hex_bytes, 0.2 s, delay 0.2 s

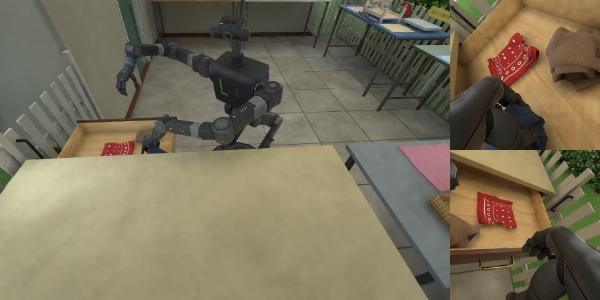R -542 662 1108, 0 100 0, -52 0 -85, 68, tips 15 5 125, 21 88 126, 4 88 125, -12 89 121, -28 91 109. L -388 858 817, 0 100 0, 100 0 -4, 8, tips 18 -28 124, 21 -51 125, 4 -51 126, -13 -49 122, -28 -90 109. Base. Camera 902, 1 72 69, 100 -2 0

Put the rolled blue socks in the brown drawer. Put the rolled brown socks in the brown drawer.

7FC7FF8028008008004B08008008008008008008008008008008008008008008007F87E981E800800800FED800800800800800800800800800800800800800800800800800800
